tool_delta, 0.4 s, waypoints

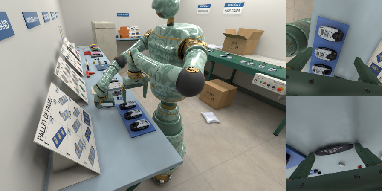R -254 568 817, -7 90 42, -99 0 -16, 98. L -36 384 629, 0 100 0, -90 0 -44, 103. Base. Camera 583, 1 51 86, 100 -2 0

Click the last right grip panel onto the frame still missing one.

R497500496499500500493 L500500500 B500500500
